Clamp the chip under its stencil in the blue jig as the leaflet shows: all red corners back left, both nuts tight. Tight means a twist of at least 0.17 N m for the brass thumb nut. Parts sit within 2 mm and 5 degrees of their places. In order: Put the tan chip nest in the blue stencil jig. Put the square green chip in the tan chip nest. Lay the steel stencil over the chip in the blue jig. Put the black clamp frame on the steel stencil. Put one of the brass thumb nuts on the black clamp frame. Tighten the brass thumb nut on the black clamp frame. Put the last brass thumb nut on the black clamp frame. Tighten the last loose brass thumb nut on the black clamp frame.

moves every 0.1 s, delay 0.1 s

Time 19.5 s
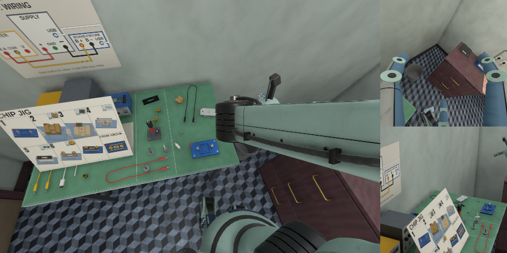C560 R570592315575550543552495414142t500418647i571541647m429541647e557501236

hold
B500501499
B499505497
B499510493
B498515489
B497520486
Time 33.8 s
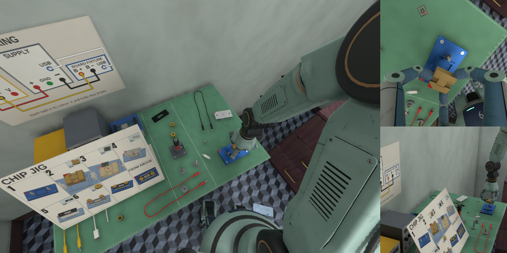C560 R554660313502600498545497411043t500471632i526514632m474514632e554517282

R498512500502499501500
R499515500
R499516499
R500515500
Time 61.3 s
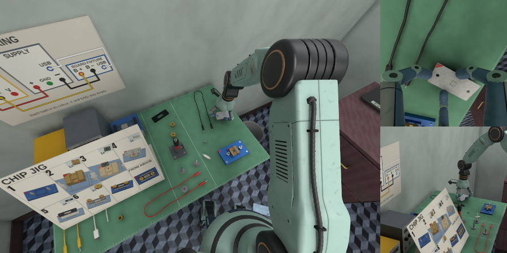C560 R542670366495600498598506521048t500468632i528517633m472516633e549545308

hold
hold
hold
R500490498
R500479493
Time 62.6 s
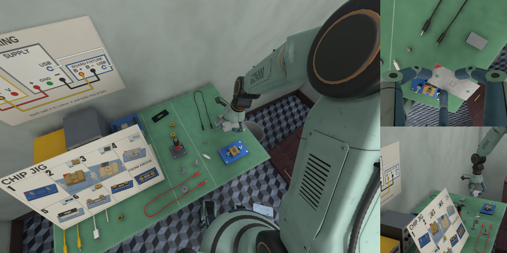C560 R545653336495600498594506534048t500468632i527516633m472516633e552521287

R506510454499493500500
R505512462499495500500
R503515474499497500500
R502516483500498500500i499500500
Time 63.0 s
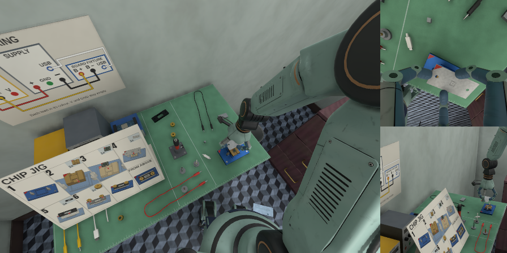C560 R548657316495600498590506543048t500468632i528516633m472516633e553517281

R501510492
hold
R500500499499499500500
hold
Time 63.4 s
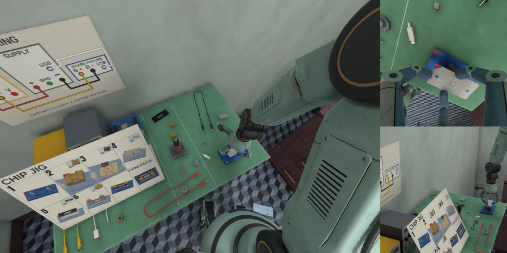C560 R548662311495600498589506544048t500468632i528516633m472516633e554518283

R500500500500500500500
hold
hold
R501502501501501498500
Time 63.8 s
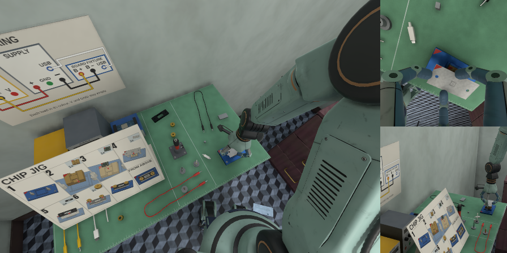C560 R548662311495600497589506545048t500468632i527516633m472516633e553518283

R501504501501501497500
R500505500
R500504500500500499500
R500503501
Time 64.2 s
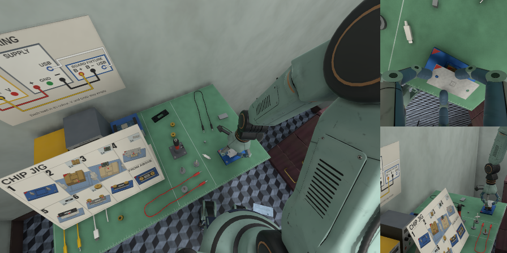C560 R549663311497600498590503544048t500468632i527516633m472516633e553519284

R500502501
R500502500
R500502499
Rm501500500
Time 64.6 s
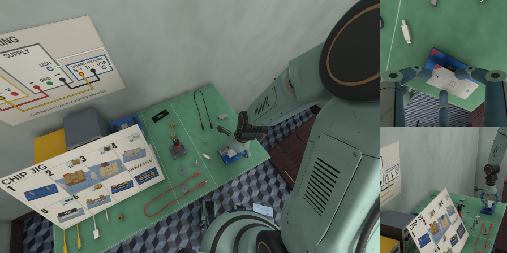C560 R549664312498600498590503544048t500468632i527516632m472516633e553520285

R499501500
R499501500
R500502499
hold
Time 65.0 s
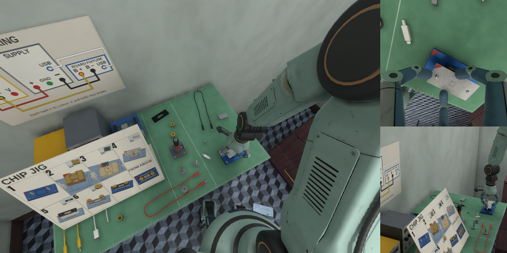C560 R548665312498600498590503544048t500468632i527516633m472516633e552520286

R501501500
R500501501
hold
Rm500499500
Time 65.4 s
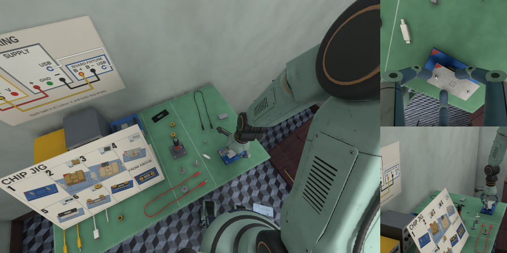C560 R549665311498600498590503544048t500468632i527516633m472516633e552521286

Ri501500500
hold
hold
R500503500
R500507500
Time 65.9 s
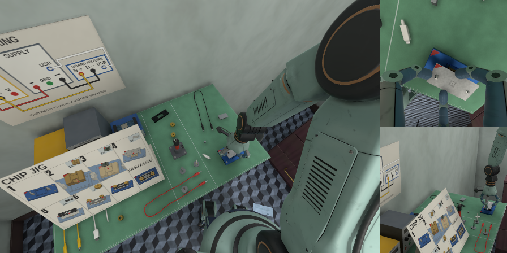C560 R549665312498600498590503544048t500468632i528516633m472516633e552521286

R500508500i499500500
R500507500
R500504500
hold
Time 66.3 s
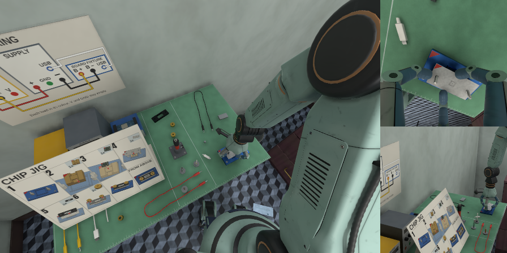C560 R549669311498600498590503544048t500468632i528516633m472515633e552523289

R500500500m501501500
hold
Rt500499503i506504508m495504508
Rt500495507i507504508m494504508
R500500500t500495507i508505509m493505509
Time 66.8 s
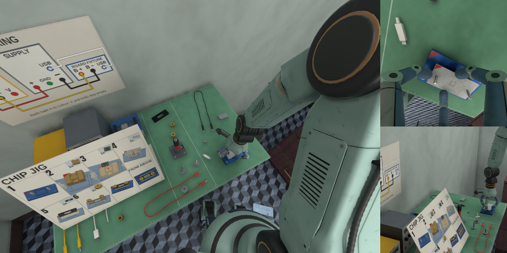C560 R549668312498600498590503544049t500468633i529516634m472516634e552523289

Rt500495505i502501503m497502503
Rt500496503i499499500m500499500
Rt500499500i498499498
Rt500501499
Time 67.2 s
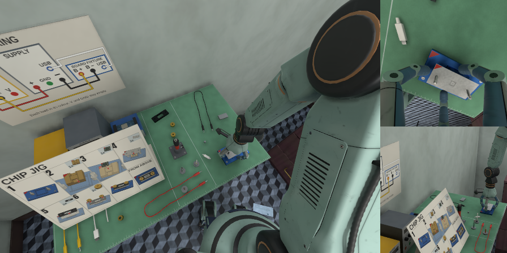C560 R549668312498600498590503544063t500462641i535520642m465520642e552523289

R500499500t500502498i499500499m501500499
R500498500t500499500
R500497500t500499500
R500496500
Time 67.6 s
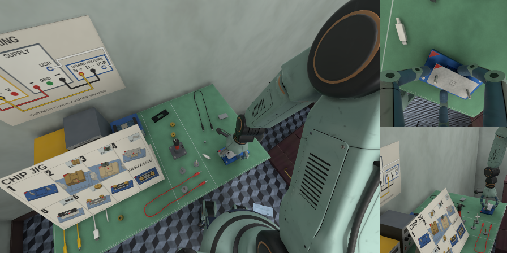C560 R549668312498600498590503544060t500463640i533519640m467519640e552523289

R500493500
R500490500
R500485500
R500480500
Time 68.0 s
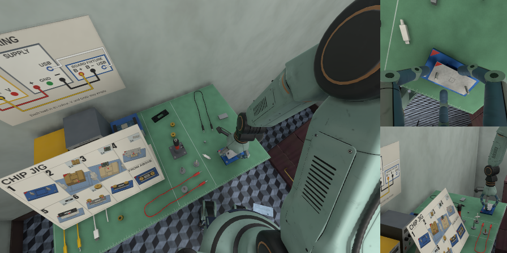C560 R549665312498600498590503544061t500462640i533520640m467519640e552520286

R500482500
R500488499
R500494500
hold
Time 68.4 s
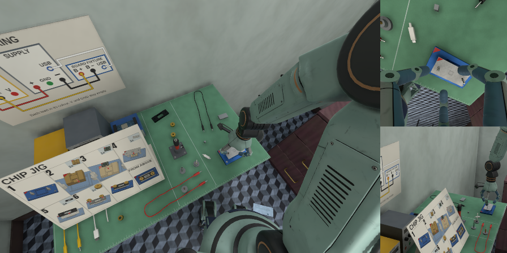C560 R549658311498600498590503544061t500462640i533520640m467519640e553516279

hold
R500500500
R499499501t500502498i497498495m503498495
R491498506501495500500t500504497i499499500m501499500
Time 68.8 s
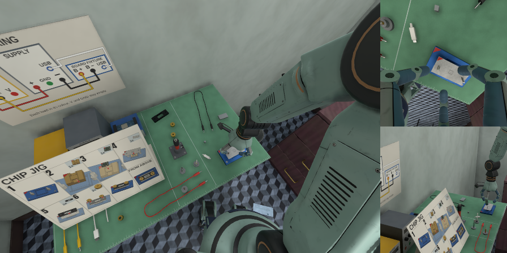C560 R548657312498600498590503544060t500462640i533519640m467519640e553515279

R481496512502489500500t500504499i495497499m504497499
R469495519503483501500t500500499i499499498m501499498
R460495524504477501500t500501500i498499499m502499499
R456496527505475501500t500503499i494497497m506497497
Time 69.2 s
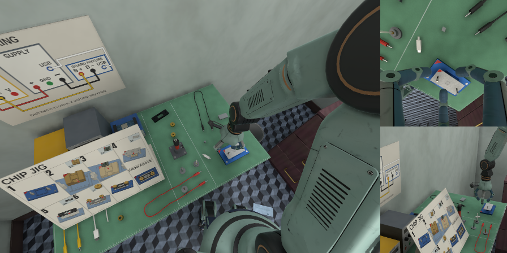C560 R538656318497600501579502561052t500465638i529517637m471517637e549516279

R454496528506474501500t500500498i501500499m500500499
R454497528507474501500t500501499i498499498m502499498
R454497528507474501500t500498499i503502500m497502500
R455498527507474500500
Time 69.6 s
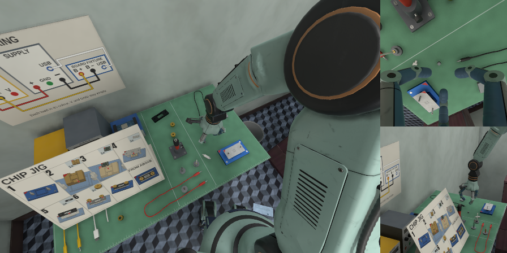C560 R518654330495600508549495587048t500466636i527516635m473516635e541519282

R454499528508474500500
R454500528508474500500
R455501528507474500500
R455502528505475498500
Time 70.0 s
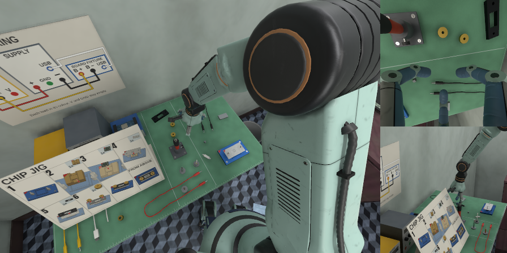C560 R498654343491598516510485598052t500465636i529517636m471517636e532524286

R455502528503475497500
R454503529501474495500
R454504529498474494500
R456506528496475494500
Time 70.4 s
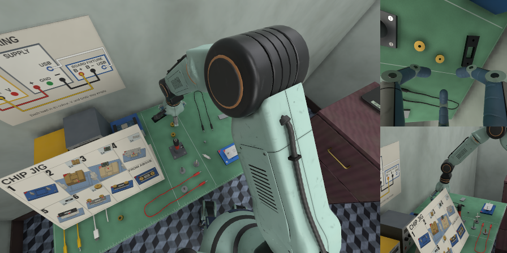C560 R477655356492599515471483594052t500465636i529517636m471517636e521534292

R459509526495477494500
R466512521494481495500
R473515517495485496500
R483517512496490498500
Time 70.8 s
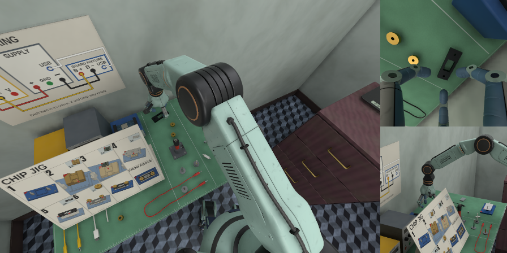C560 R461659365498600504441496581052t500465636i529517636m471517636e509554300

R490517506497494499500
R496511503
hold
R500500500500500500500
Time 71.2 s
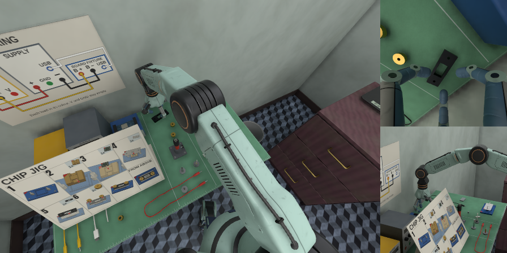C560 R457665368500600500435500576052t500465636i529517636m471517636e504568304

hold
hold
hold
R500508501
R500516501500499500500
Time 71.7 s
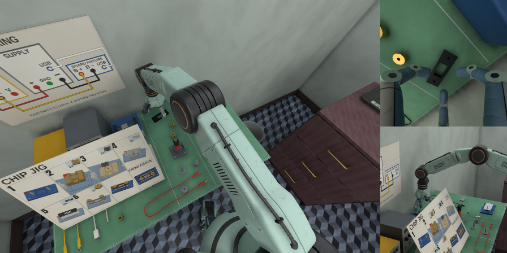C560 R457665368500600500435500576052t500465636i529517636m471517636e504569304

R500517501
R500514501
R500512500501500500500
R501511500
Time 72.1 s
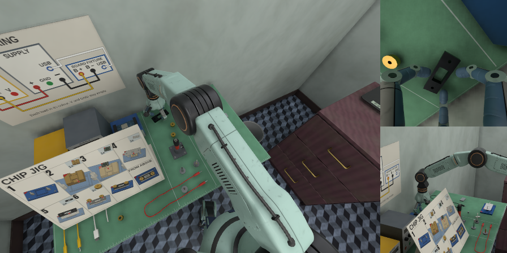C560 R457671368500600499434500575053t500465636i529517636m471517636e503573305

R500507500
Rt500501499
hold
Ri501500500
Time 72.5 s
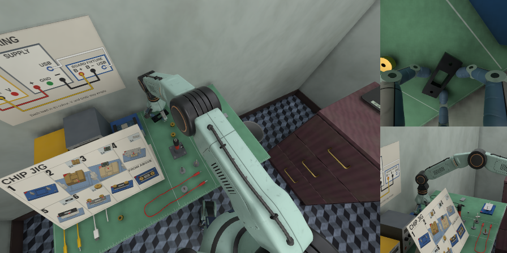C560 R457674369500600500434500575052t500466635i529517635m471517635e503575305

Rt500504498i496498497m504498497
Rt500505498
Ri496498498
R500500500t500498501i502500500m503498499
Rm504497500
Rt500499501i498498499m501499499
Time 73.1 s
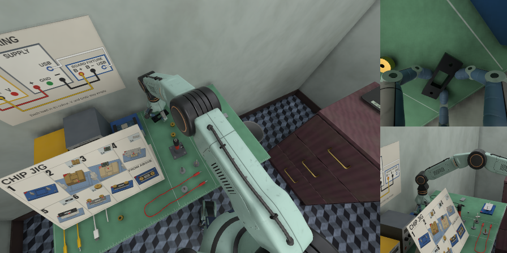C560 R457674368500600500434500575047t500468634i527516633m474516633e503575305

Rt500503499i494496497m503498498
Rt500505498i492496496m503497497
Ri495497498m503497498
R500500500t500505498i496497499m504497498
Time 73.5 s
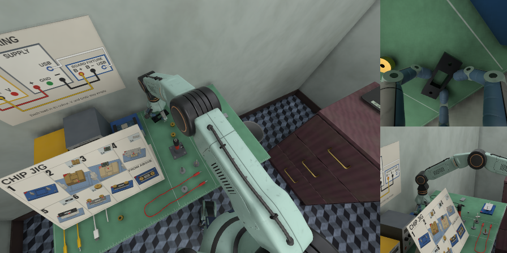C560 R457674368500600500434500575042t500468634i523514631m476515631e503575305

hold
R500497500
R500494500i498496499
R500491500
